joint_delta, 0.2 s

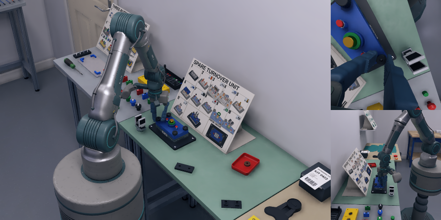R joints -18 36 116 0 29 -14, 486 149 926, -2 -1 -100, -53 85 0, 23. Torso joints 260. Base. Camera -745 -1081 2218, 59 56 -58, 68 -74 -2

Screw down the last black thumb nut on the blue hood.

R501503494502497792477 B500500500
